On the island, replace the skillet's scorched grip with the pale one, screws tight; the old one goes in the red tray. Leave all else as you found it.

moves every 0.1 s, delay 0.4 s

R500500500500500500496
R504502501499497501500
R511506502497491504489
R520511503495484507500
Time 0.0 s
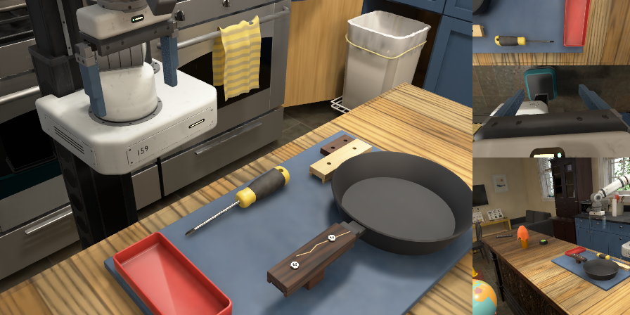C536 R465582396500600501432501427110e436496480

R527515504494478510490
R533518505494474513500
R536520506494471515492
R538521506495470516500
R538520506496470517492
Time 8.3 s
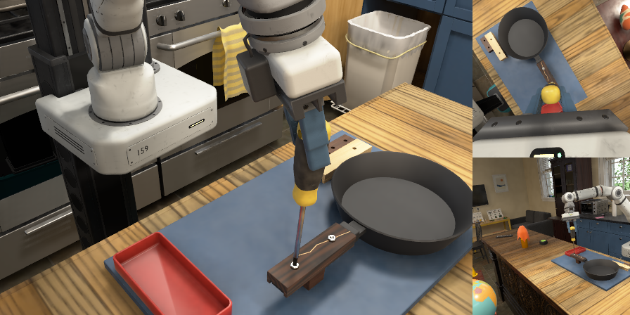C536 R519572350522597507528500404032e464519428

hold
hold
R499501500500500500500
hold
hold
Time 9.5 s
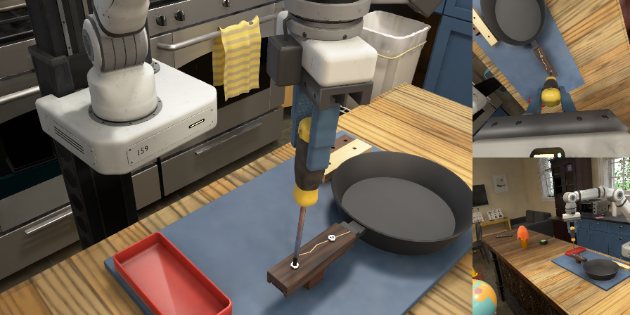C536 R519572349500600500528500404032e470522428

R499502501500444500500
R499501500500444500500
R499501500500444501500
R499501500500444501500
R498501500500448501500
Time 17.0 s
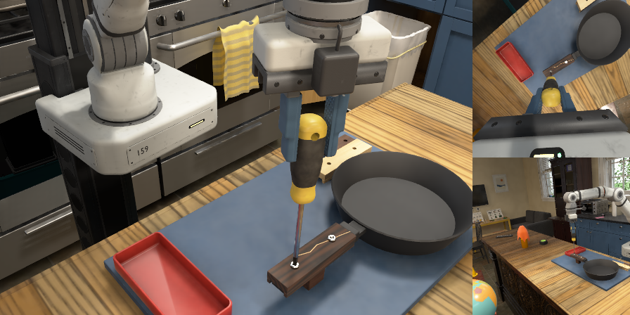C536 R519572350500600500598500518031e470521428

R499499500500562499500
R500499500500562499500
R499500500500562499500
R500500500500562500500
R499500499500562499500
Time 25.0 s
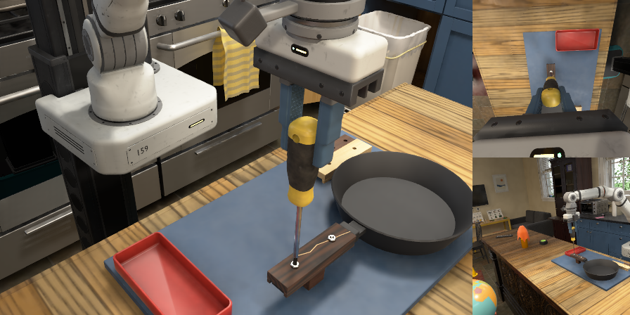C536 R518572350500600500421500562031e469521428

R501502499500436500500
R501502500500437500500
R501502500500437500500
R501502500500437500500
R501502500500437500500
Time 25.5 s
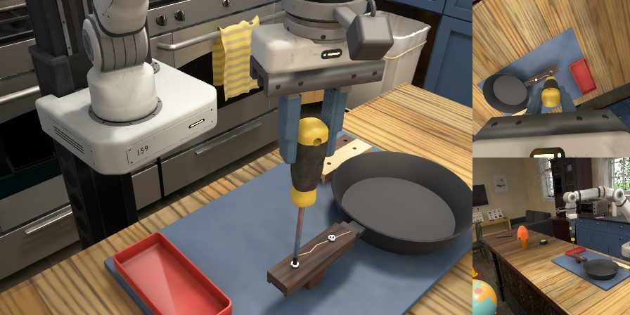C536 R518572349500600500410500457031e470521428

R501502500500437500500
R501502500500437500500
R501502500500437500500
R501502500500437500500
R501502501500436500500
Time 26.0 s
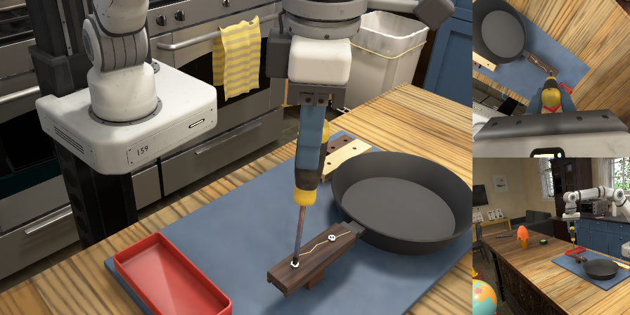C536 R518572349500600500498500400031e470521428

R500502501500436500500
R500502500500437500500
R500502500500441500500
R500502500500461500500
hold
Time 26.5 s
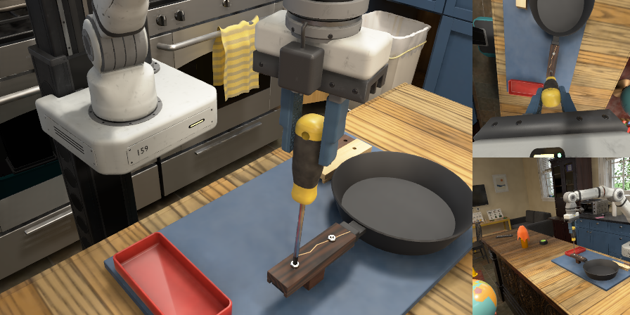C536 R519572350500600500589500454031e470521428

hold
hold
R500500500
R500498500500503500500
R501498499500524500500
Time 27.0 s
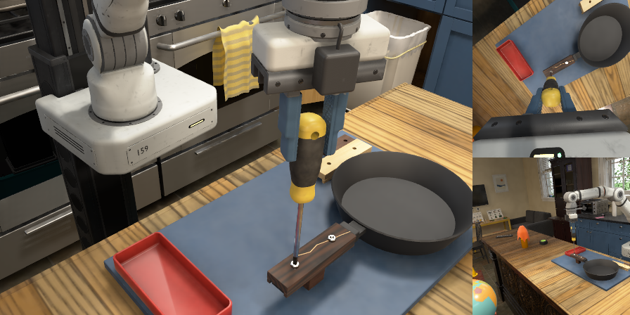C536 R519572350500600500595500530031e470521429

R501498500500547499500
R500499500500559499500
R500499500500562499500
R500500499500562500500
R500500499500562500500
R500500499500562500500
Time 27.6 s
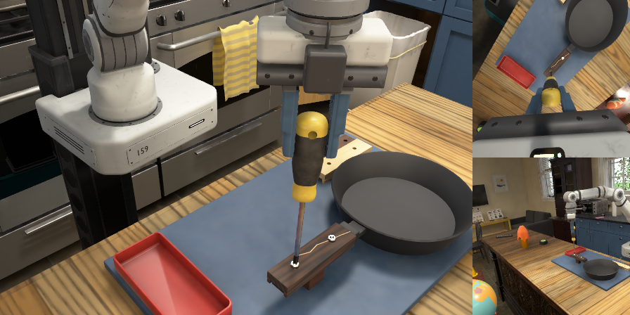C536 R519571350500600500599500487031e470521428

R500499500500562500500
R500500500500562500500
R499500500500562499500
R499500500500562499500
R499500499500562499500
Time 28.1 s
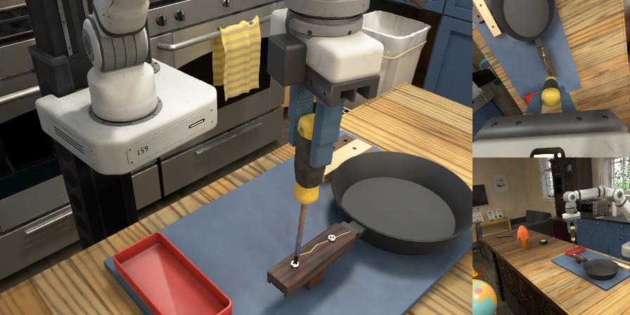C536 R519571349500600500532500405031e470521428

R500500500500562500500
R499500500500562500500
R499499500499562500500
R499499500499562499500
R500499501500562499500
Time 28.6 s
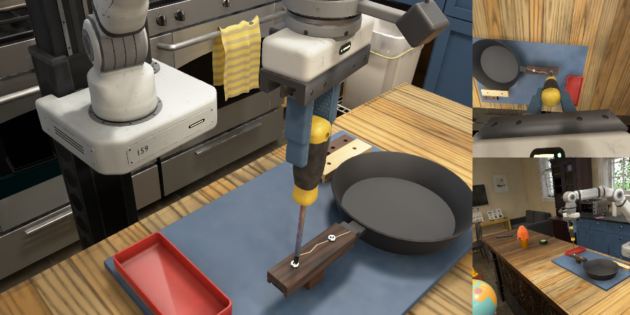C536 R519571349500600500429500429031e470521428

R500500501500562499500
R500500500500562500500
R500500501499562500500
R500499501499562499500
R500500501499558499500
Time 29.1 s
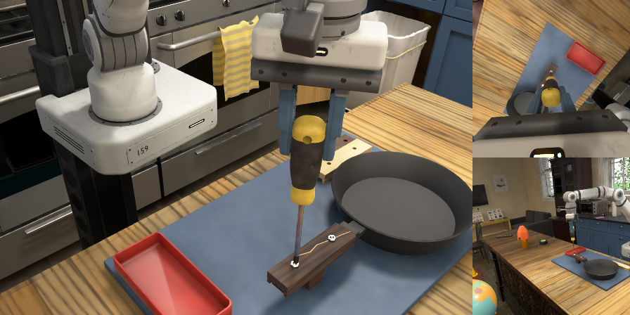C536 R518571350500600500405500532031e470521428

R500501500500538499500
R500503500500511500500
R500503499500478500500
R500503499500453500500
R500502499500440500500
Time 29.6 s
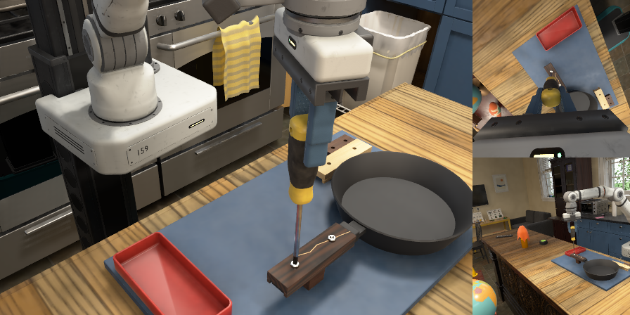C536 R518571350500600500481500598031e469521429

R500502499500437500500
R501502499500437500500
R501502499500437500500
R501502499500437500500
R501502499500437500500
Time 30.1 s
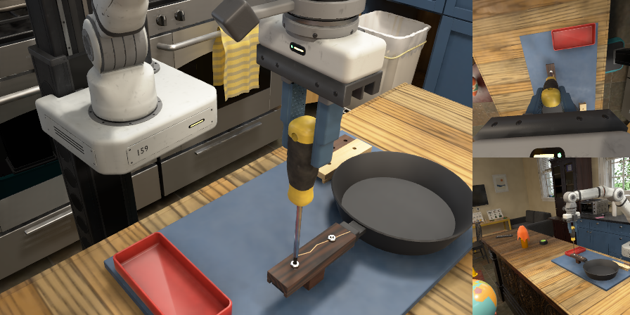C536 R518572350500600500429500570031e469521428

R501502499500437500500
R501502499500437500500
R501502500500437500500
R501502500500437500500
R501502500500437500500
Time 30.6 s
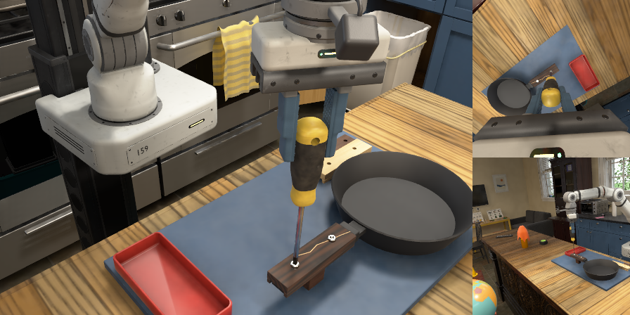C536 R518572349500600500405500467031e470521428

R501502500500437500500
R501502500500437500500
R501502500500437500500
R501502500500437500500
R501502501500437500500
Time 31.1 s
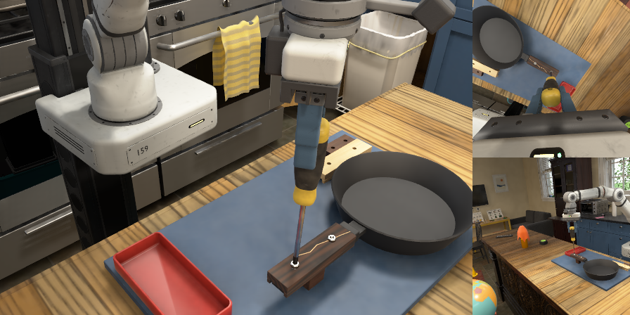C536 R518572349500600500487500401031e470521428

R501502501500436500500
R500502501500436500500
R500502500500437500500
R500502500500441500500
R500502500500462500500
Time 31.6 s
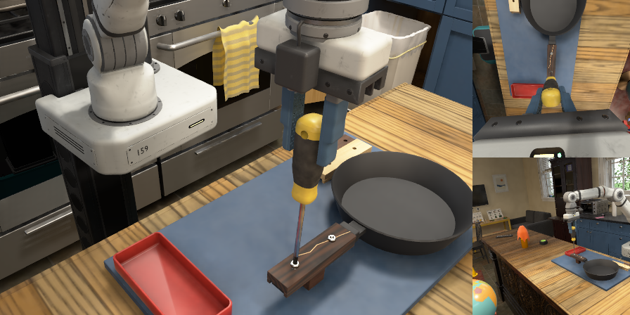C536 R519572350500600500583500444031e470521428

R500502500500484500500
hold
hold
R500500500
R500498500500504500500
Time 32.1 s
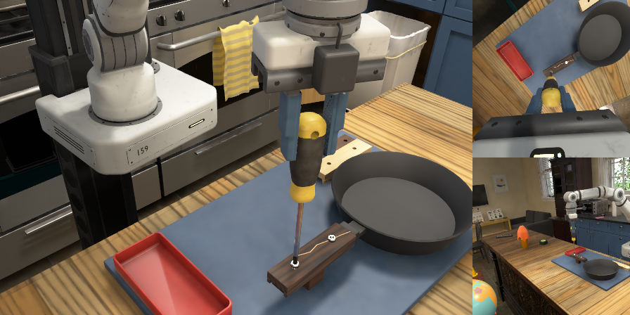C536 R519572350500600500596500529031e470521429

R501498499500524500500
R501498500500547500500
R500499500500559500500
R500500500500562499500
R500499499500562499500
R500499499500562500500
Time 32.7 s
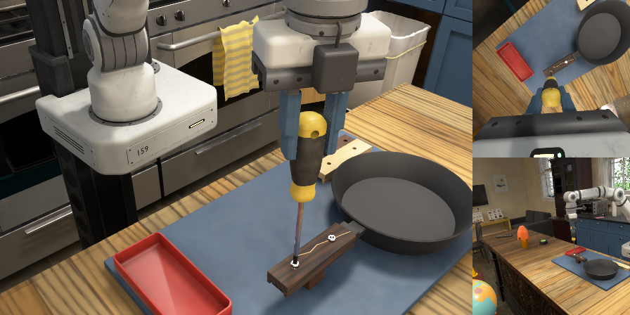C536 R519571350500600500598500518031e470521428

R500500499500562500500
R500500500500562500500
R499500500500562500500
R499500500500562500500
R499500500500562499500
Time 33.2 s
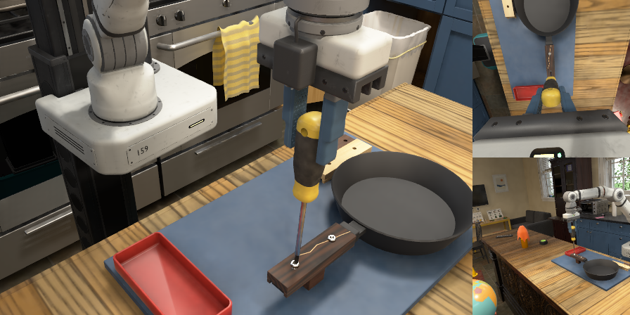C536 R519571349500600500561500421031e470521428

R499499500499562499500
R499499500500562499500
R500500500500562500500
R500500500500562500500
R500500500500562499500
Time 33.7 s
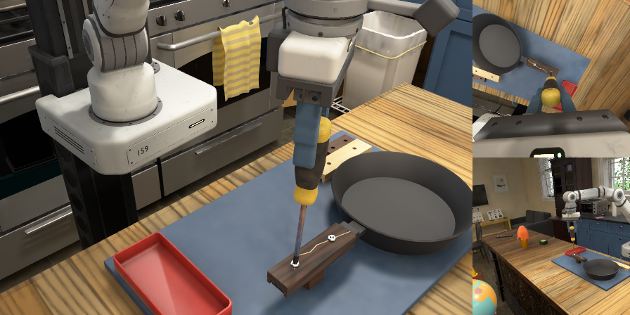C536 R519571349500600500457500410031e470522428

R499499501499562499500
R499499501499562499500
R500499501500562499500
R500499500500562499500
R500500500500562499500
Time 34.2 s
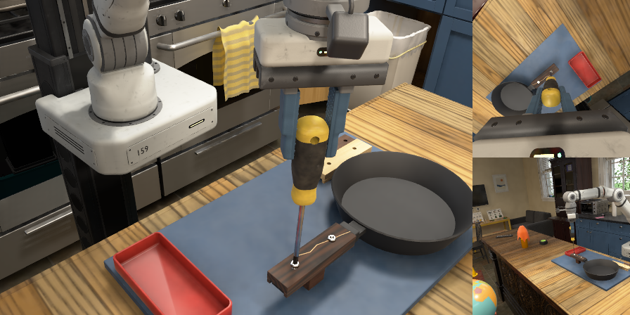C536 R518571349500600500400500499031e470522428

R500500501500558500500
R500502501500538500500
R500503500499511500500
R500503500499478500500
R500503499500453500500
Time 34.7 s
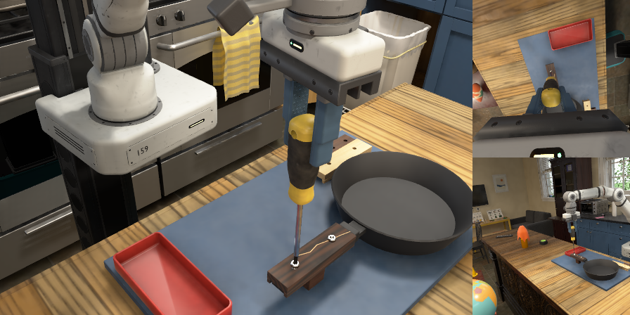C536 R518571350500600500454500589031e469521428

R500502498500440500500
R500502499500437500500
R501502499500437500500
R501502499500437501500
R501502499500437501500
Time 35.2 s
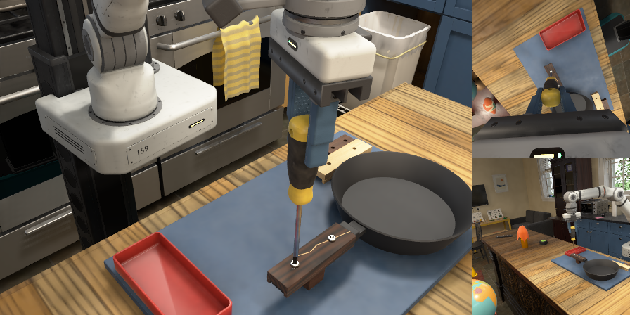C536 R518572350500600500455500589031e469521429

R501502499500437500500
R501502499500437500500
R501502499500437500500
R501502499500437500500
R501502500500437500500
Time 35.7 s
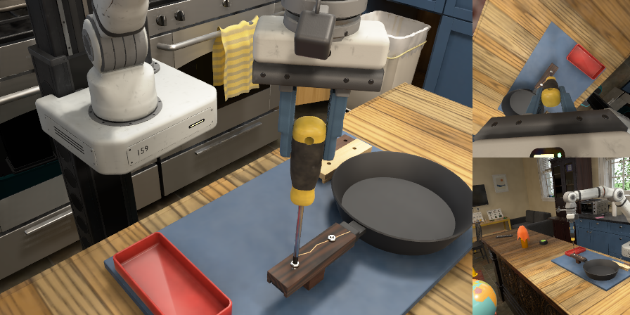C536 R518572350500600500400500500031e470521428

R501502500500437500500
R501502500500436500500
R501502500500436500500
R501502500500437500500
R501502501500437500500
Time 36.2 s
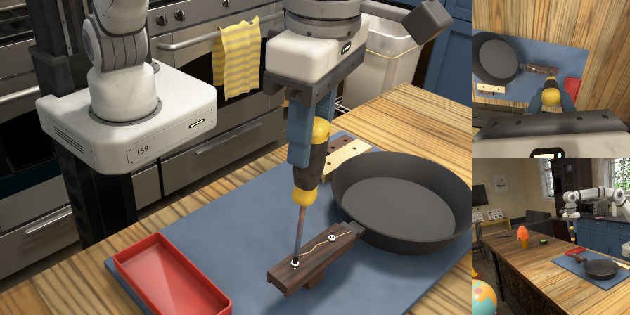C536 R518572349500600500455500411031e470521428

R501502501500437500500
R500502500500437500500
R500502500500437500500
R500502500500437500500
R500502500500441500500
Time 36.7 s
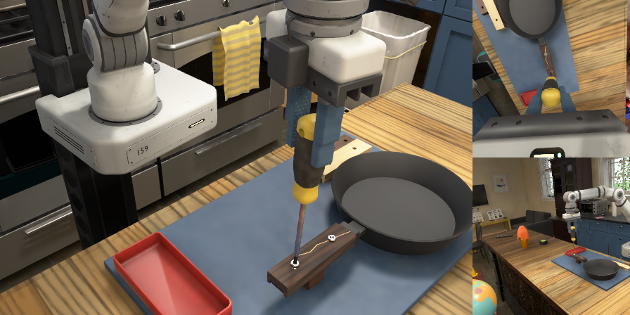C536 R519572350500600500561500420031e470521428

R500502500500461500500
R500502500500484500500
hold
hold
R500500499
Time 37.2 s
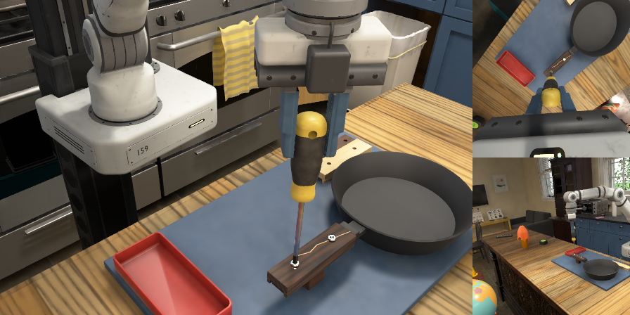C536 R519571350500600500599500517031e470521428

R500498499500503500500
R500498500500524500500
R501498500499547499500
R501499500499559500500
R501499500500562500500
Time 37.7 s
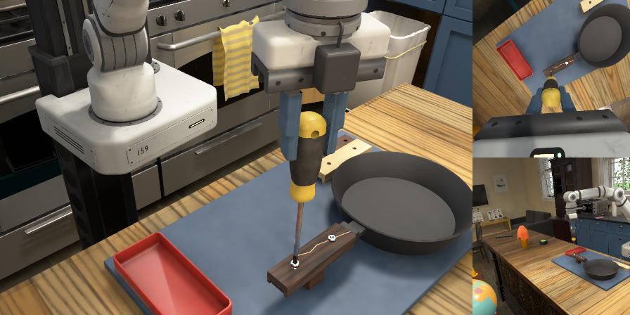C536 R519571350500600500595500530031e470521428

R500500499500562499500
R499500499500562499500
R499500499500562499500
R500500499500562500500
R500500500500562500500
